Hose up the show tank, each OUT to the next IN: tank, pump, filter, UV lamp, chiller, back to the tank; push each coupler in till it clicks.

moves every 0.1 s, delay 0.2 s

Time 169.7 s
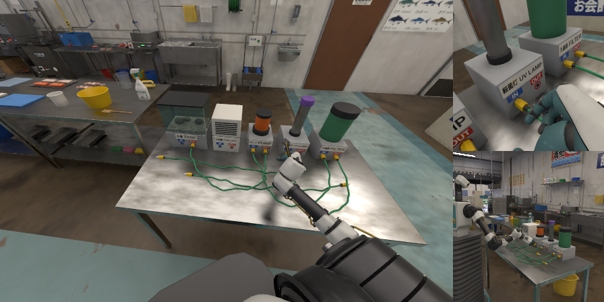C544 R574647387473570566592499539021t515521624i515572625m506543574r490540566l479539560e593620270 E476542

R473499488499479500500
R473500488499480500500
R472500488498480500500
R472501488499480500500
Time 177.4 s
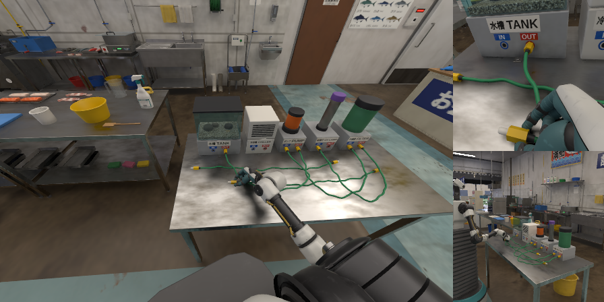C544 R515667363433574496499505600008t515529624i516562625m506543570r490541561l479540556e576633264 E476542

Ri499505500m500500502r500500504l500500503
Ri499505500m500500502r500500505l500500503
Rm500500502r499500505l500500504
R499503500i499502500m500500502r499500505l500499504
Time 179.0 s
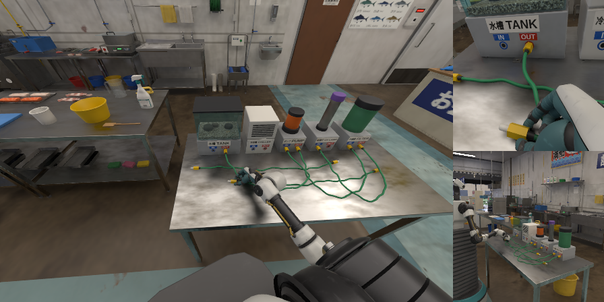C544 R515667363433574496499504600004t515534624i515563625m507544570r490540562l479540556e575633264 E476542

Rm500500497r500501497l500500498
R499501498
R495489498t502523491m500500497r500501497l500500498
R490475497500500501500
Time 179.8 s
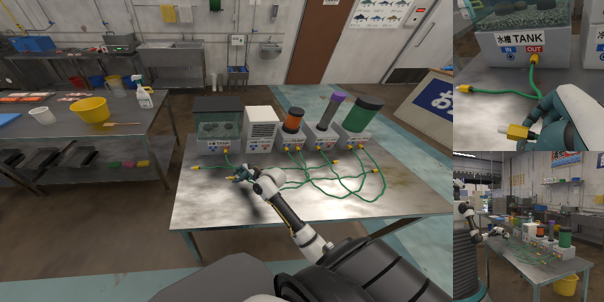C544 R511656362429571498500504600004t513534624i517562625m507544564r490541557l479540552e575633264 E476542

R479447495502503513500t503519493i502483494r500501499
R478448495502503513500t504521492i503481493
R477449495502503512500t504523491i504479492
R476449495501503512500
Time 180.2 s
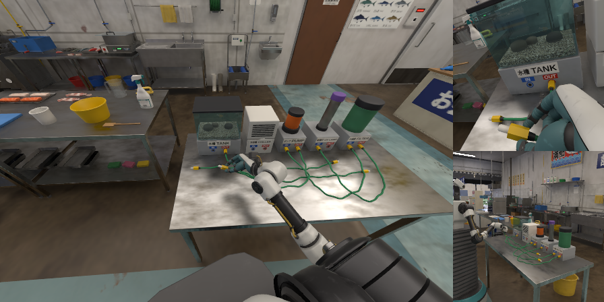C544 R502634360418557503505501600005t513533624i515562625m507545563r490543556l478542551e576632265 E476542

R475449495502503513500
R474450495502503513500
R477459495502502511500
R480467496501502509500
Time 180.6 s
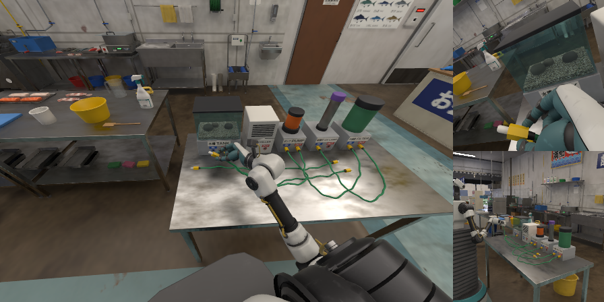C544 R493613359409541508509500600004t513534624i517562625m507545563r490543556l478542551e566636267 E476542

R488481497501501505500
R494491498
hold
hold
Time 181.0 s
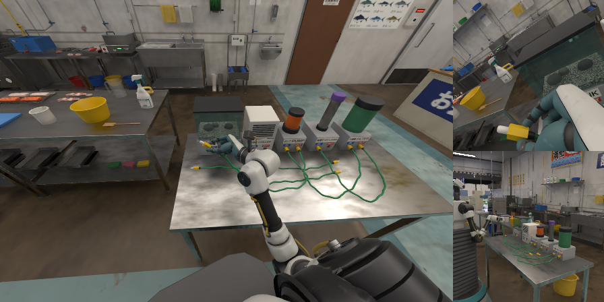C544 R486602358406531511511500599004t513534624i517562625m507545563r490543556l478542551e551639269 E476542

hold
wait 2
R498500499
Rt505522492
hold
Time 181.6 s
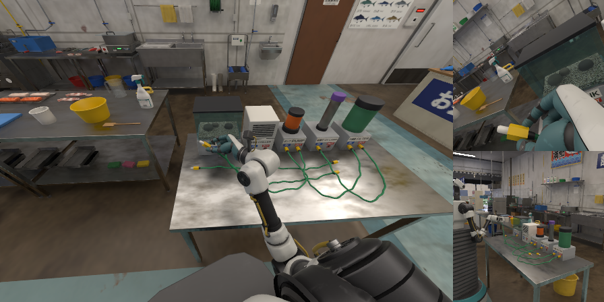C544 R486602358406531511511500599004t513534624i517562625m507545563r490543556l478542551e550639269 E476542

hold
R504499504499505501500
R510499509497510501500
R516500514496515500500
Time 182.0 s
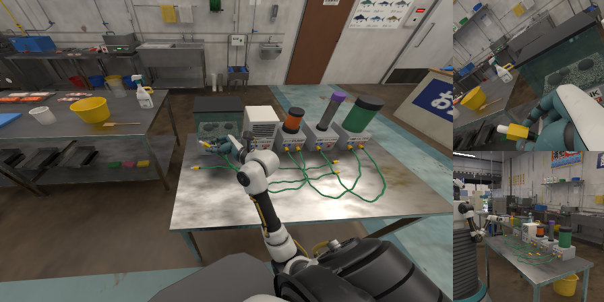C544 R486602358406531511512500599004t514534624i517562625m507545563r490543556l478542551e549640268 E476542

R520500517496518500500
R521502519496520499500
R521504520495520499500
R521506520495520498500
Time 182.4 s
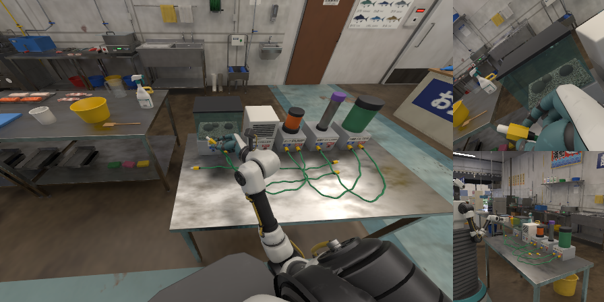C544 R492602364409531527529505595004t514534624i517562625m507545563r490543556l478542551e546640268 E476542

R522507520496520497500t505523491i502480492
R522508519495520496500
R522509518495520496500
R521511517495520495500
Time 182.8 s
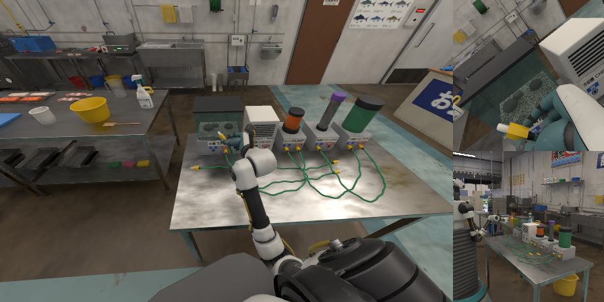C544 R503606374422536551558510581004t515534624i517562625m507545563r490543556l478542551e538639270 E476542

R521513516495519495500
R521514515494519495500
R522515515494520495500t501517495i501487496
R521516514494520495500t500511497i500492498
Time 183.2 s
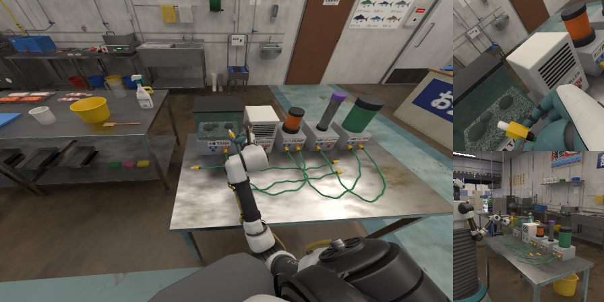C544 R512610381438544565576511565005t517533624i516562625m507545563r490543556l478542551e534639273 E476542

R520518513494519495500
R519519511493519495500
R519519511493518494500
R518520510493518494500
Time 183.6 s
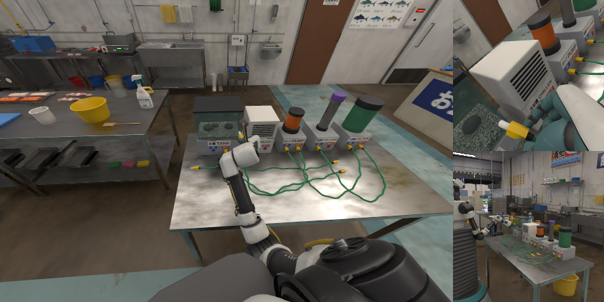C544 R522618387460553575591510541005t517533625i515563625m507545563r490543556l478542551e531637277 E476542

R518522509493519495500
R517523508493519495500
R517524508493518495500t499511497
R518529508492514496500
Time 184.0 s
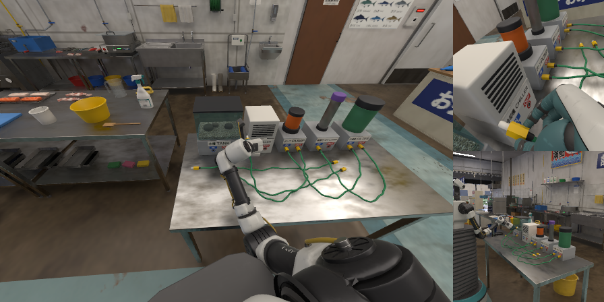C544 R530628392485563576599506515005t516533625i515563625m507545563r490543556l478542551e529634283 E476542

R520534510493510497500
R520541512494506499500
R518544514495502500500t500512496i502490497
R512538513496500500500t500514495i502487496
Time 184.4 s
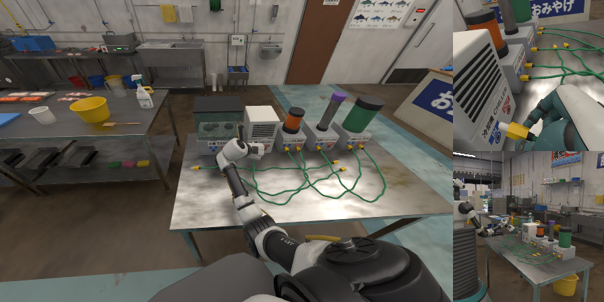C544 R539640396504571570600500494005t515533625i515563625m507545563r490543556l478542551e530631290 E476542

R506527511497500500500t500517494i502485495
R501513506t501519493i503483494
R499504502t502521493i504481493
Rt501514496i502488496
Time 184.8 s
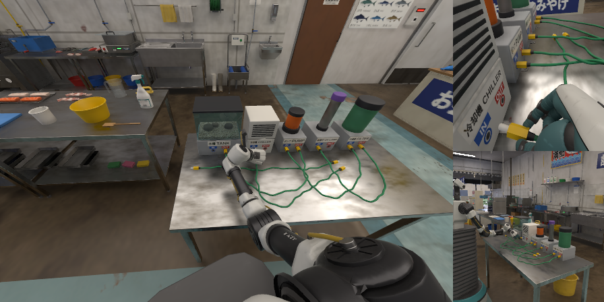C544 R544658402505575566600500492005t514534624i515562625m507545563r490543556l478542551e532629294 E476542

Rt501510497i500491497
hold
hold
hold
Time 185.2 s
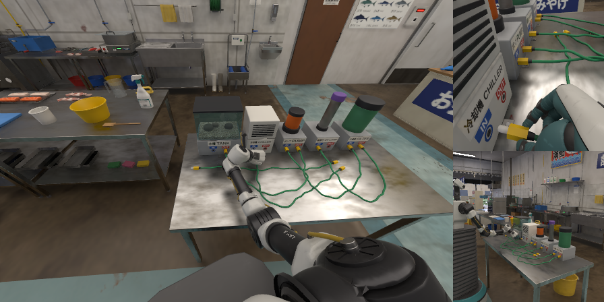C544 R544658402505575566600500492005t513533625i516562625m507545563r490543556l478542551e532629295 E476542

R500496499
hold
hold
hold
R498499500496496500500
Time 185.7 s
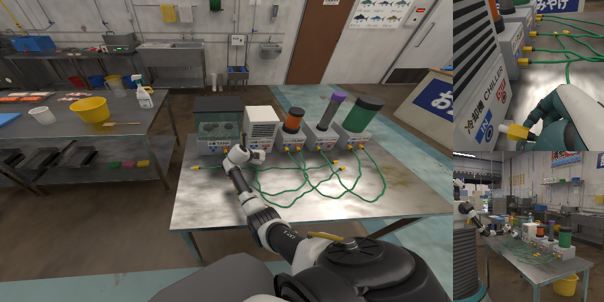C544 R544658402505575566600500492005t514533624i515562625m507545563r490543556l478542551e532629295 E476542

R497500501491493500500
R498499503490492499500
R500498504492493499500
R500497503495495500500
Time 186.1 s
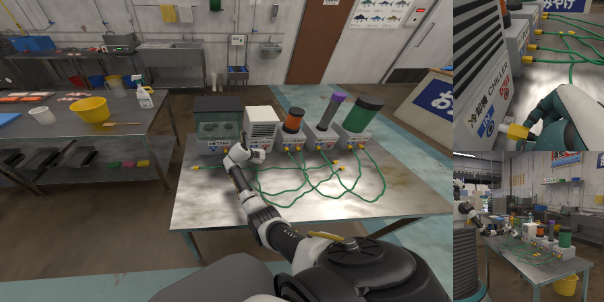C544 R543658403501580560600500498005t514533625i515562625m507545563r490543556l478542551e533628296 E476542

R500497501498498500500
hold
hold
hold
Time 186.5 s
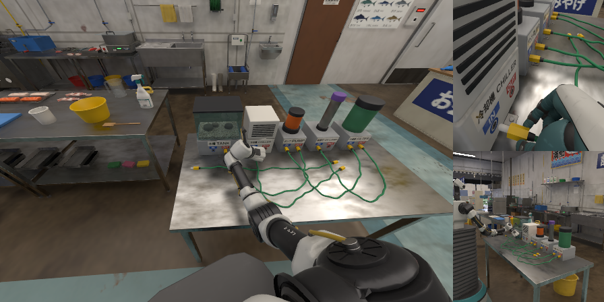C544 R544658404499584555600499504005t514533625i515562625m507545563r490543556l478542551e533627298 E476542

R499498500499500500500
R500498501497500500500
R500498502497500500500
R500498503497500500500
R499498504
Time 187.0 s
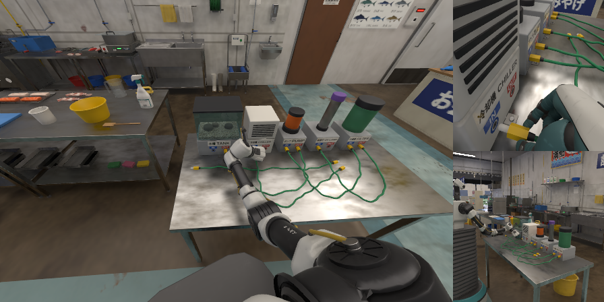C544 R544659405499585552600499504005t514533625i515562625m507545563r490543556l478542551e533625299 E476542

R499497505
R499497505
R499497505
R498498504
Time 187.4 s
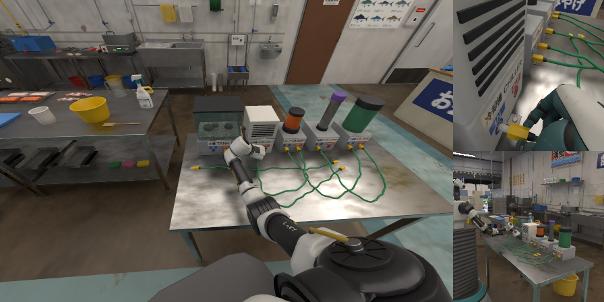C544 R543658407499586551600499504005t514533625i515562625m507545563r490543556l478542551e532623302 E476542

R498496505
R497496506t502513496i502489497
R498496507t503515495i502486496
R498497505t505517494i503484495
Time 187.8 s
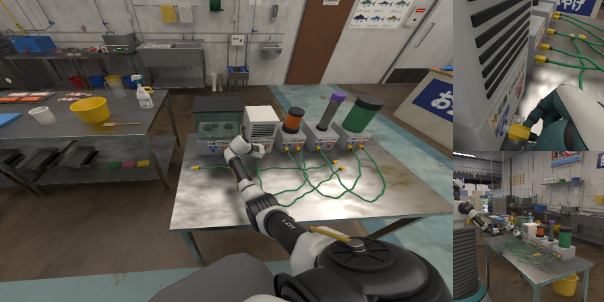C544 R543658409499586550600499504005t512534624i515563625m507545563r490543556l478542551e531622304 E476542

Rt506518494i503482494
Rt508520493i504479492
R498497503t508521492i504478491
hold
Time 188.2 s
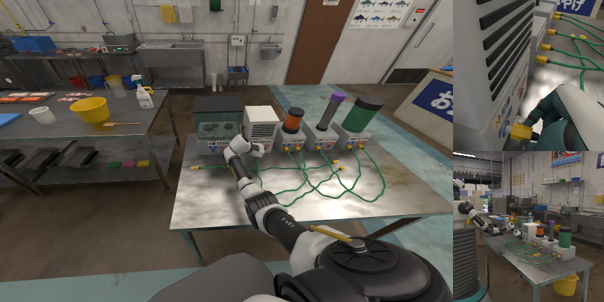C544 R543658410499586550600499503003t510535623i515563625m507545563r490543556l478542551e530621305 E476542

Rt508531486i505470486
R498498501t508535482i506466482
Rt509536482
R498498502i507465482
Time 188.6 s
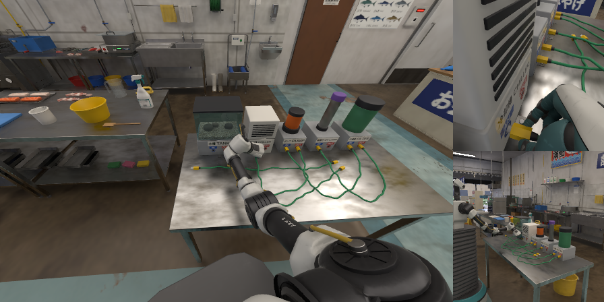C544 R543658410499586550600499503003t511535624i516562625m507545563r490543556l478542551e530621305 E476542

R498497503
R497497504
R498497504
R498497504
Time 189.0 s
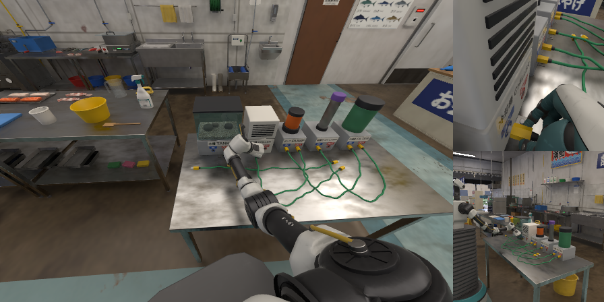C544 R543659410499586550600499503003t511536623i515562625m507545563r490543556l478542551e530620306 E476542

hold
Rt511535482
hold
Rt509528488i505473488
R498497501t503510497i502490497
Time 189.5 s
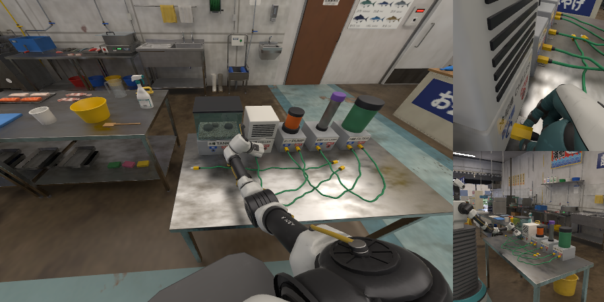C544 R543659411499586550600499503002t510536623i515562625m507545563r490543556l478542551e530620306 E476542

R499498499t500499500i500501500
Rt500497500i500503500
R500499498502500500500t500495500i500504500
R501499496506500500500t503491500i500505500m500499505r500498504l500499504
R501500492511499500500t504493500i500503500m500498507l500499503
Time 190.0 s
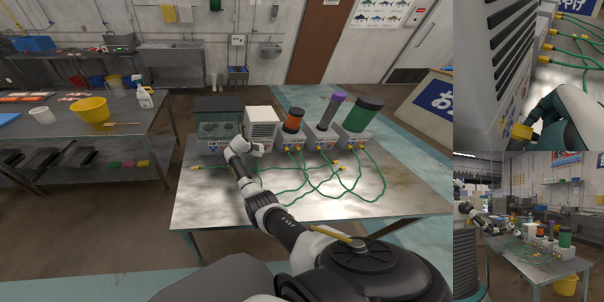C544 R543659410499586551600499504008t510532624i516566625m507545563r490543556l478542551e530621305 E476542

R501501489514498501500i500499500m500498507r500498507l501498506
R501502488515498501500t503504501i500497501m499500507r500499507l501498506
R501502486515499501500t502504501
R501501486513499501500i500495500
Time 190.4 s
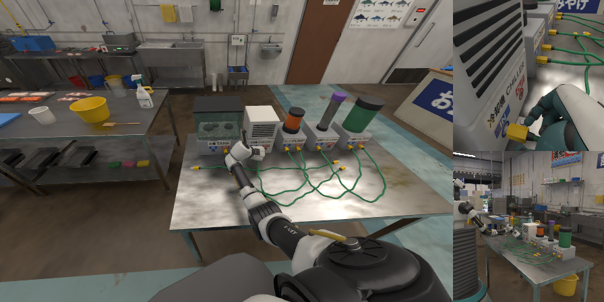C544 R543659408497577563600500505014t514526624i515568625m507542570r490540562l478540556e533626299 E476542

R500499490509499501500t500504500i500493500
Rt500504500i500493500
Rt500505500i500494500
Rt500504500i501493500
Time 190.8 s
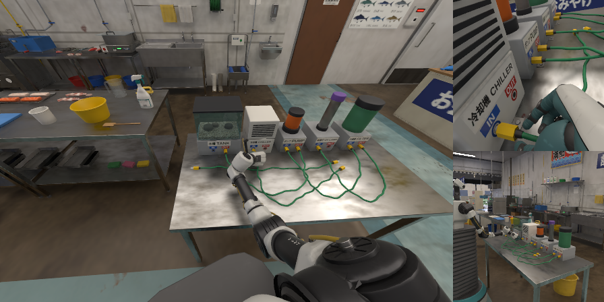C544 R544660404495567574600500506006t515531624i516562626m506543574r490540566l479539559e537632290 E476542

Rt500505500i501493500
Rt500505500i501495500
Rt501512496i502486495m500500499r500500499l500501499
Rt503524491i505474489m500500497r500500497l500500498
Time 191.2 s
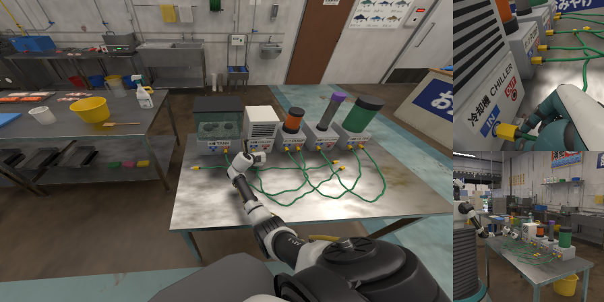C544 R544659404495567574600500506000t515535625i516557627m506543574r490540566l479539559e537632289 E476542

Rt504533485i507465482l501500497
Rm500500497r500500497l501501497
R498497503m500500497r500500497l501501497
R498497507m501500497r500500497
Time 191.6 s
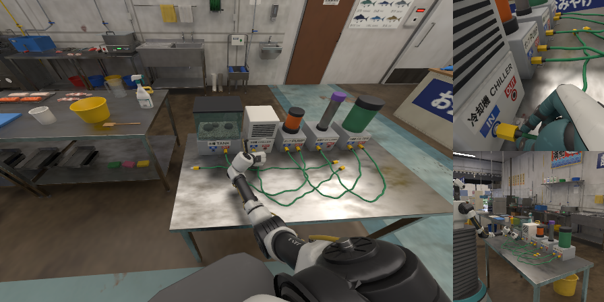C544 R544660404495567574600500506000t515536625i516556627m506543571r490540563l479539556e537632289 E476542

R497496510m501500497r500500497l500500498
R496495512m500500497r500500497l500500498
R496494513m500500497l500500498
R496495513m500500497r500501498l500501498
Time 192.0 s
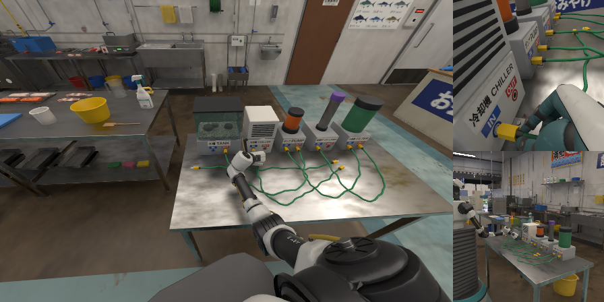C544 R543659406496567574600500506000t515537625i516556627m507543568r490540559l479540554e536632292 E476542

Rm500500497
Rm500501498
R496496509r499501499l500501499
Rm500501499
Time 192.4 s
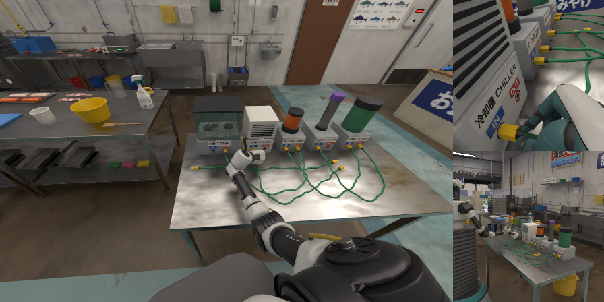C544 R543659408496568574600500505000t515537625i516556627m507544564r491541557l479541552e535631293 E476542

Rr499501499
R497497506t504527488i506469485m500500501r500501500
R499497500501500500500t502511495i503487494m500498503r500499504l501498502
R499498498t501492499i500509498m500500506r500498508l500499504
R499497498500500500500t500485500i499516499m500499506l500498505
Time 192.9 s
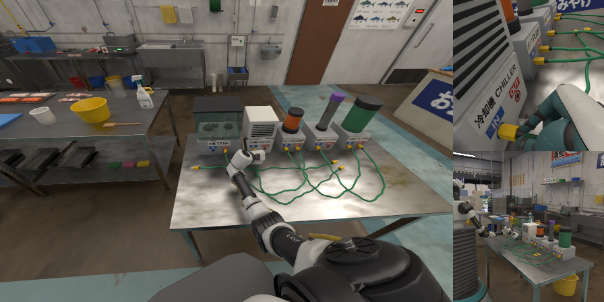C544 R543659407496567574600500506000t515537625i516556627m507545564r490542556l478542551e536631293 E476542

R499492496499499499500t500482501i498517499l500499504
R500485492498498498500t500489501i499511500m500500502r500500502
R501482490496495495500t500497500i500502500m500500502r500500502l501500502
R501483491493491491500m500500504
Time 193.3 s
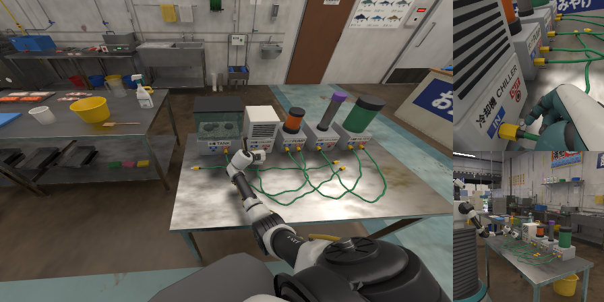C544 R543658405496568573600499506021t515522624i515572625m507543570r490540564l478539557e536631291 E476542

R500487493490489488500l500500502
R500488493490488487500l500500502
R499488493490488487500
R500489492490488487500
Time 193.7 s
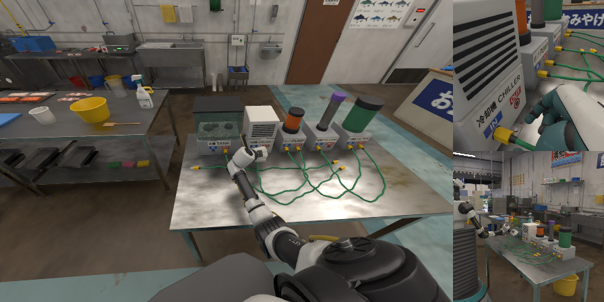C544 R544652402497577564597486521022t515521624i515573625m507543574r490540566l478539559e538633289 E476542

R500490492489488487500
R500491491489487487500
R499491492490487488500
R499491491490488488500
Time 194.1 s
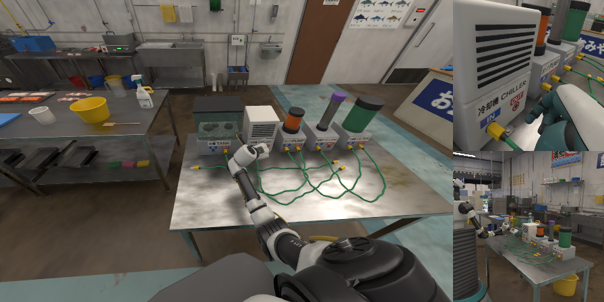C544 R544649398502586551587474541022t515521624i515573625m507543574r490540566l478539560e540633287 E476542

R499493491490488487500
R499494491489488487500
R498495490489488487500
R498495490490488488500
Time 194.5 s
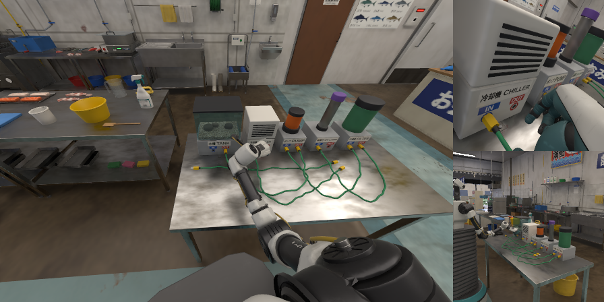C544 R544647395509591540575467557022t515521624i515573625m507543574r490540566l478539560e541634287 E476542

R499497490490488488500
R499497490490488487500
R499498491489488487500
R498499490489488487500
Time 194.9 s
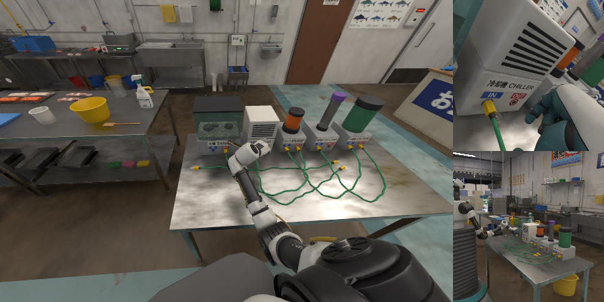C544 R544646391521594528556466575022t515521624i515573625m507543574r490540566l478539560e541634285 E476542

R498500490490488488500
R498501490490488488500
R499501491489487488500
R499502491489487487500
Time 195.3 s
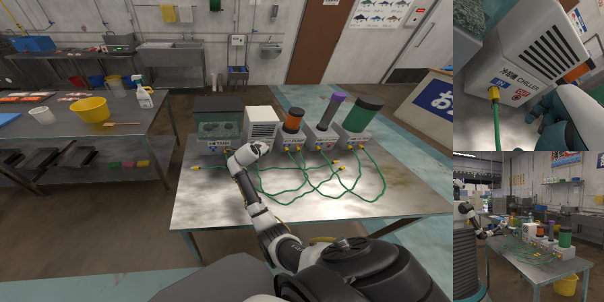C544 R544646387532593519539469587022t515521624i515573625m507543574r490540566l478539560e540635284 E476542

R498502490490488487500
R498503490490488488500
R498503491490488488500
R499503492490488488500
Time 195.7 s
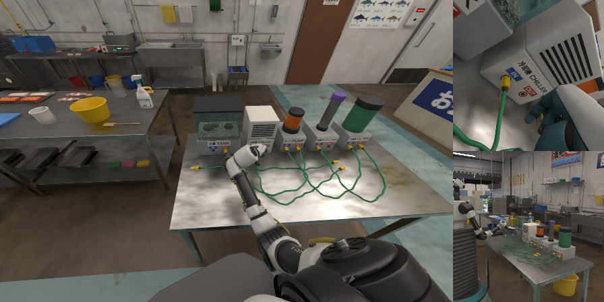C544 R544648384545588512517478596022t515521624i515573625m507543574r490540566l478539560e539636282 E476542

R499504491489488487500
R498504491489488487500
R498505492490488488500
R498504492490488488500
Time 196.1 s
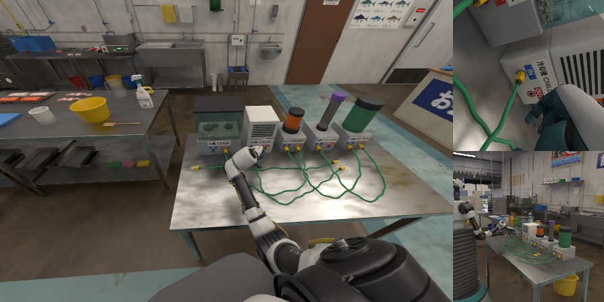C544 R545649380558581508498492600022t515521624i515573625m507543574r490540566l478539560e538636281 E476542

R499504493490488488500
R499504493490488487500
R499504494490488488500
R498504494491489489500
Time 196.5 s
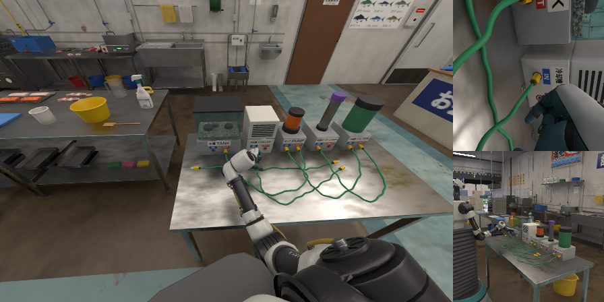C544 R545651378570571508481508598022t515521624i515573625m507543574r490540566l478539560e537637279 E476542

R499502495493492492500
hold
R500498499499499499500
hold
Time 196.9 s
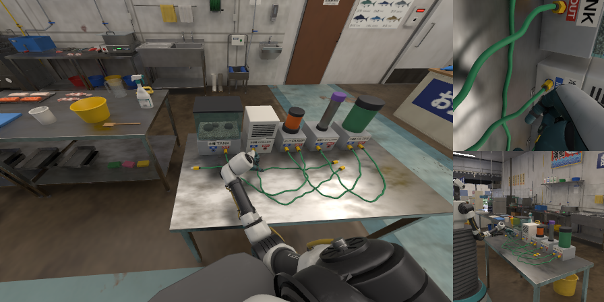C544 R545653376578562511470522593022t515521624i515573625m507543574r490540566l478539560e535637277 E476542

R499498499
hold
B499498500
B497495501
B496492502
B494488502
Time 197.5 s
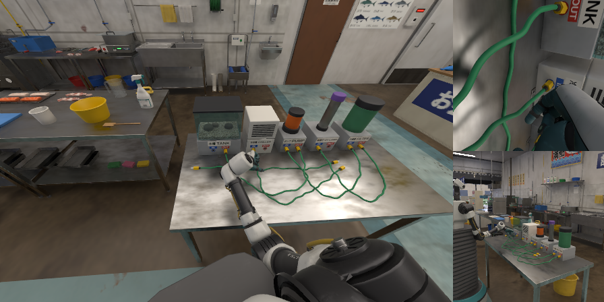C544 R545653376578561511469523593022t515521624i515573625m507543574r490540566l478539560e535637277 E476542

B492485503
B490481504
B489479504
B487476504
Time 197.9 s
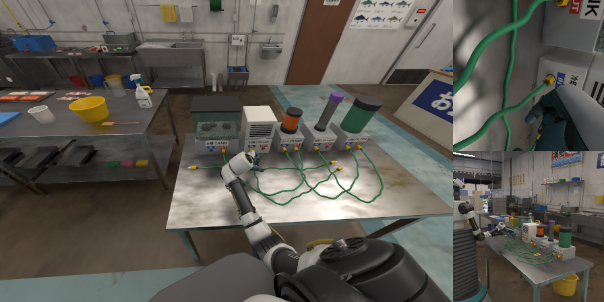C544 R545653376578562511469523593022t515521624i515573625m507543574r490540566l478539560e536637277 E476542

B485473505
B484470506
B483467506
B482465506
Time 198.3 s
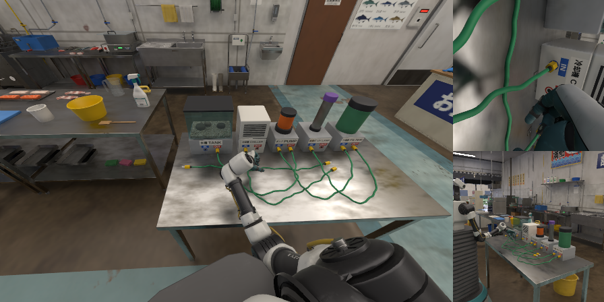C544 R545653376578562511469523593022t515521624i515573625m507543574r490540566l478539560e536637277 E476542

B481464507
B480462507
B479460508
B479459508
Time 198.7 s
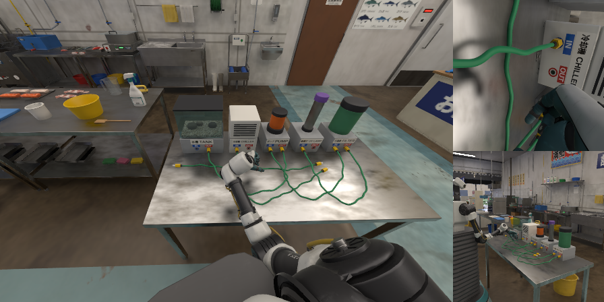C544 R545653376578562511469522593022t515521624i515573625m507543574r490540566l478539560e535637277 E476542

B478457508
B477456508
B477456508
B477456508
